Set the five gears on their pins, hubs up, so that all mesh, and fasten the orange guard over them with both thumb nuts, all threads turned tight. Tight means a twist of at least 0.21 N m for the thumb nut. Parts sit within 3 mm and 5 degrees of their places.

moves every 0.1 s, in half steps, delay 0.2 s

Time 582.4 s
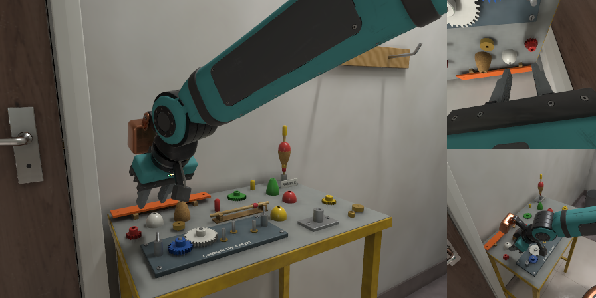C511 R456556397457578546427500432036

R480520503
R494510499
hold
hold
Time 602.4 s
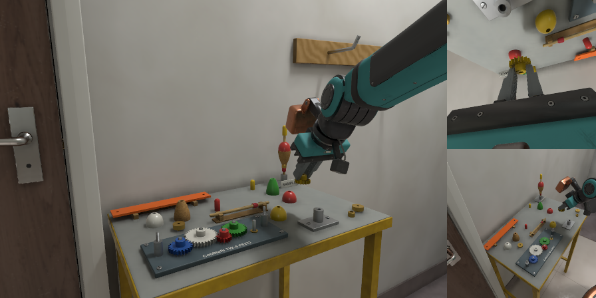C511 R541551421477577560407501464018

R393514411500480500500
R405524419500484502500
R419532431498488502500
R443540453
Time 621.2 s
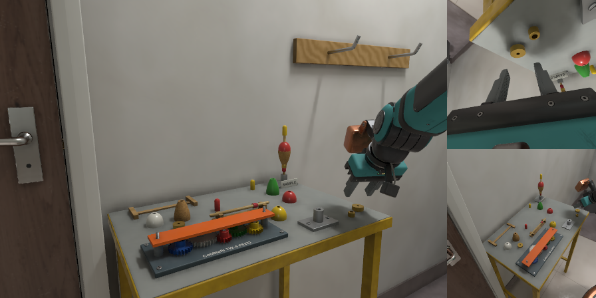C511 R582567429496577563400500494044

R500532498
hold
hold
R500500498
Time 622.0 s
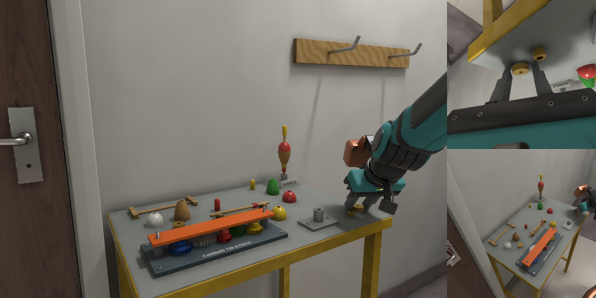C511 R582573429496577563400500494027

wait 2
R500476498
R498452498500498500500
R487420494500490500500
R472402489500480500500
R443408477500470500500
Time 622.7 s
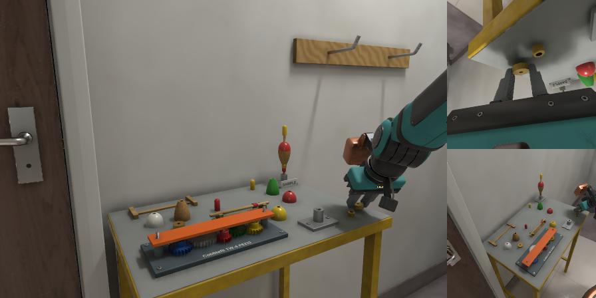C511 R582569429495577563400500493026

R415426468500466500500
R391452458500462500500
R380470454500460500500
R374484451500458502500
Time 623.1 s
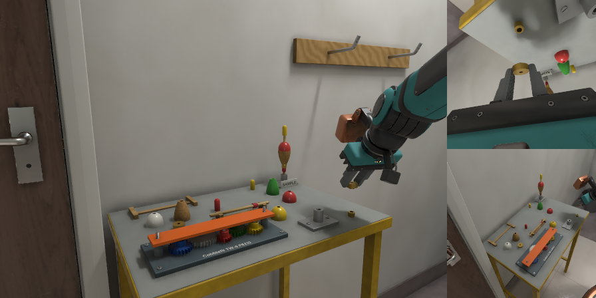C511 R572555425486578561403500477026

R374492451500456502500
R374496451500456502500
R374500451500458502500
R374504451498462502500
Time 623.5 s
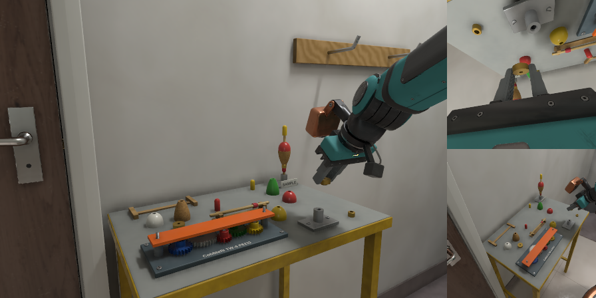C511 R551552417472578556411501455026

R378506452498466502500
R391510456498472502500
R408514461500478502500
R432520469
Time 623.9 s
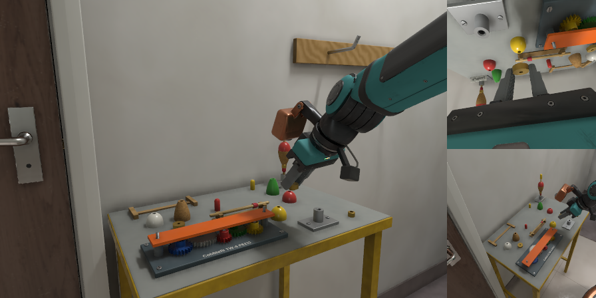C511 R531553409461578549422500437026

R454524480
R474520488
hold
R497502496
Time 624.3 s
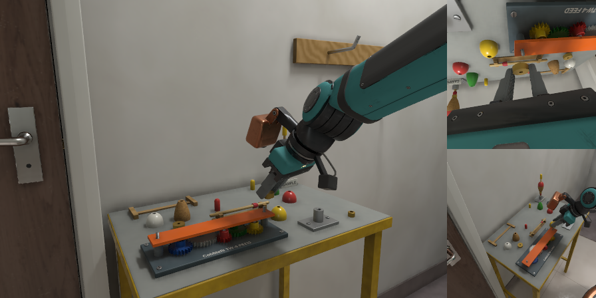C511 R520557405457577546427500431026

hold
hold
R502506498
R502512498
R500514500
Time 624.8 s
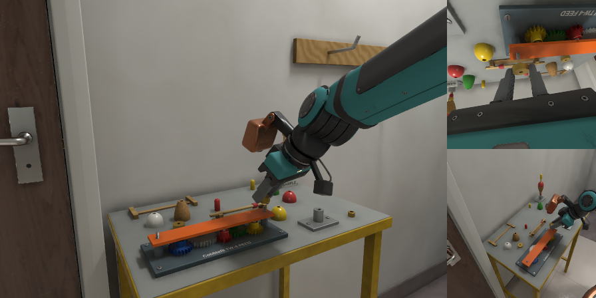C511 R519558405456577546427500431026

R500510500
R500506498
hold
R502502498
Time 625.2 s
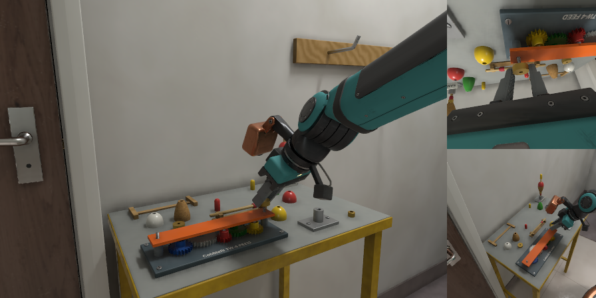C511 R519560405456577546427500431026

hold
R502502500
R500502498
R500506498
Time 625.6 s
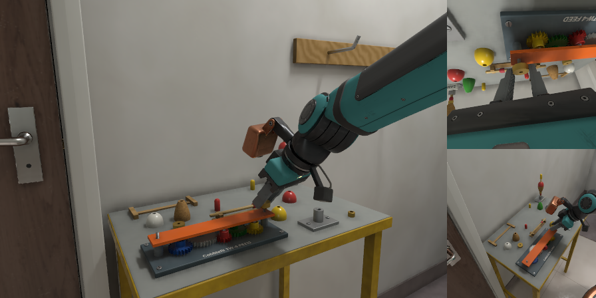C511 R519561405456577546427500431027

R500508498
hold
R500502498
hold
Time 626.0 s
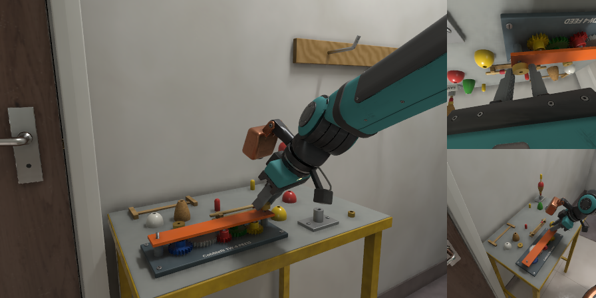C511 R519562405456577546427500431027

hold
R500502498500500500510
hold
R500500498
hold
R500496498493500493500
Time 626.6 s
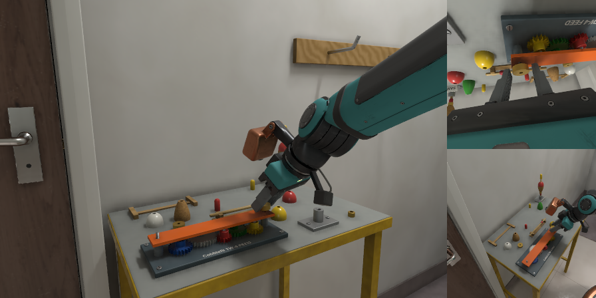C511 R519563405456577546427500431037

R501498496483500485500
R501500496473500474500
R503500495468500469500
R504502497466500467500
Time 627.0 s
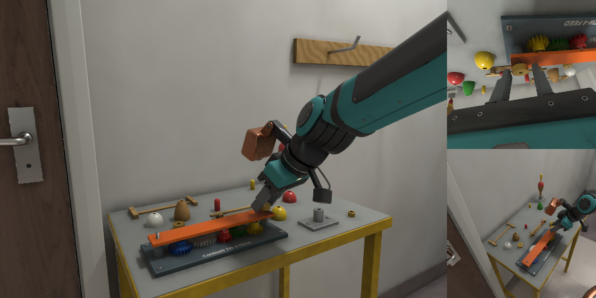C511 R519562404460582541427500431037

R504502497466500467500
R503502495466500467500
R505500495466500467500
R505500495466500467500
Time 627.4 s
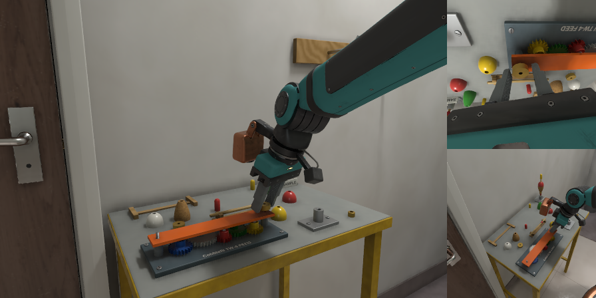C511 R519563404479595522427500431037

R505500495468500467500
R503500495473500472500
hold
hold
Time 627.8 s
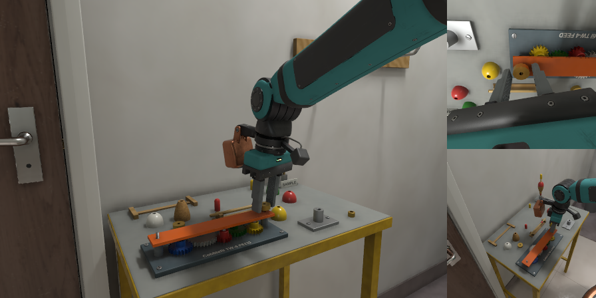C511 R520564403495600506427500431037

hold
R502496498500500500464
hold
hold
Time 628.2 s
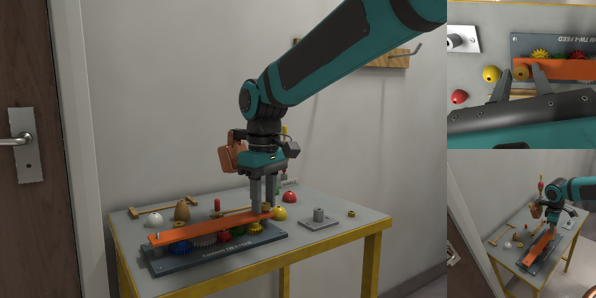C511 R520564403500600500427501431037

hold
R500498498500524500500
R500498498500568500500
R500498498500608502500
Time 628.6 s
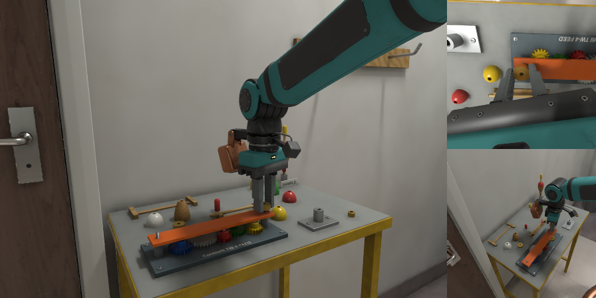C511 R520564403501600500427501432026

R500500498500630502500
R499500496500638502500
R499500496500640500500
R499500496500640500500
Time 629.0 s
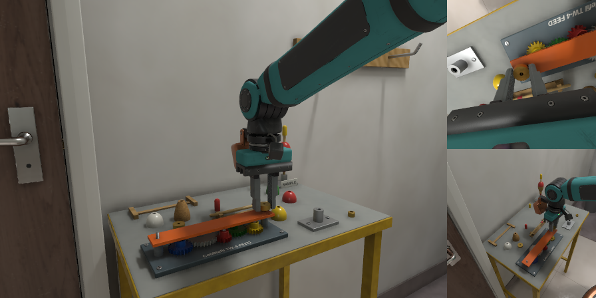C511 R520564403500600500400501494026

R499500496500640500500
R499500496502640500500
R499500496502640500500
R498500498502640500500
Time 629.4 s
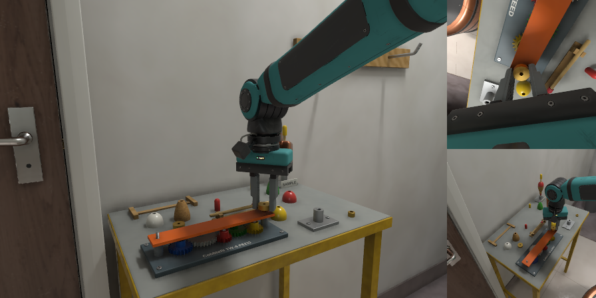C511 R520564403501600500427500568026

R498500498500640502500
R498500498500640502500
R498500498502640502500
R498500498502642502500
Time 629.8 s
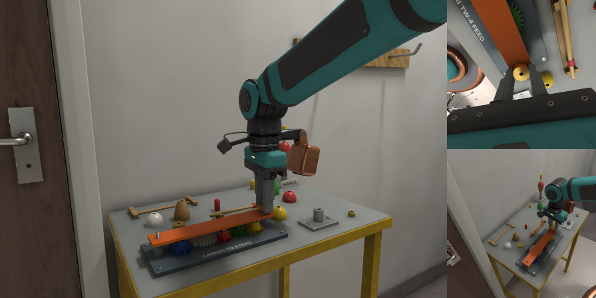C511 R520564403501600500488500599026

R498500498502642502500
R498500498502616502500
R498500498500572500500
hold
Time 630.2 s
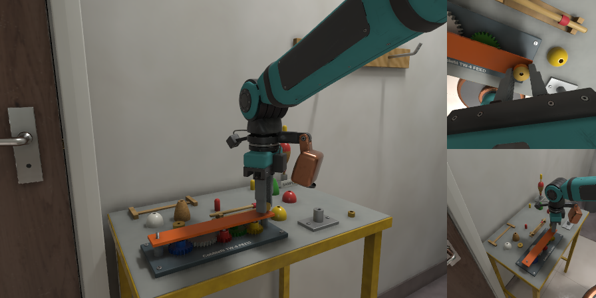C511 R520564403501600500564499577026

hold
hold
hold
R498500498502502500510
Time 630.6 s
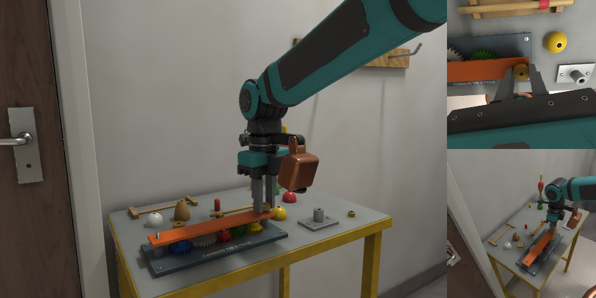C511 R520564403501600500579499561026

hold
hold
hold
R502498498500492502500
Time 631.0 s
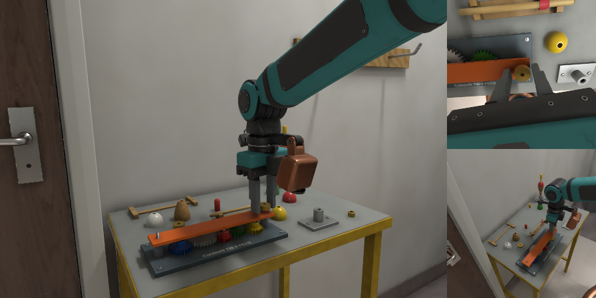C511 R520564403501600500580499561036

R502498498500454502500
R502498498500410500500
R502498500500378500500
R502496500500364500500
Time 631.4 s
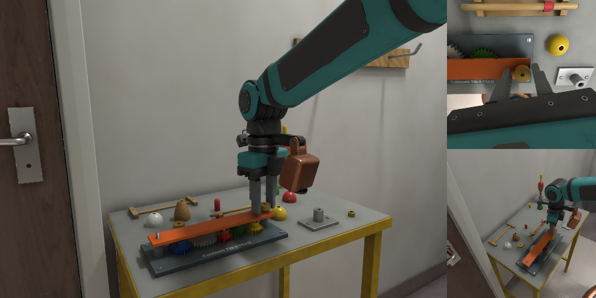C511 R520564403500600500565499576036

R502496500500360500500
R502496498500358500500
R502498498500358500500
R500498498500360500500
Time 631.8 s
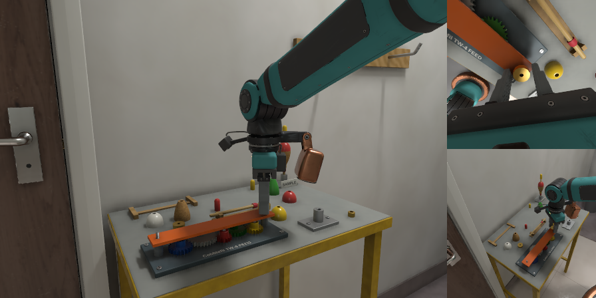C511 R520564403500600500490500600036

R500498498500360500500
R500498498500360500500
R502498498500358500500
R502498498500358500500
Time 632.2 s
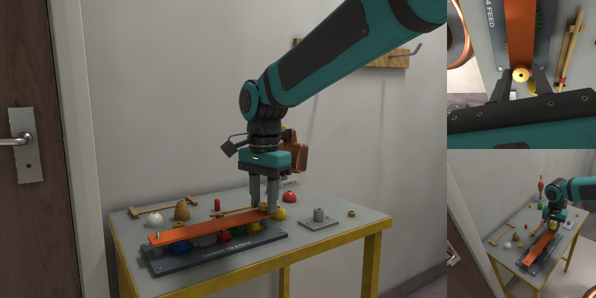C511 R520564403500600500415500552036

R502496498500358500500
R502496498500360500500
R502496498500360500500
R502498498500360500500
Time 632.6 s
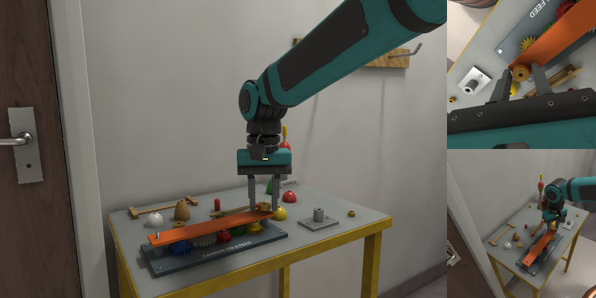C511 R520564403501600500402501483036

R502498498500358500500
R502498498498358500500
R502498500498360500500
R502498500498360500500
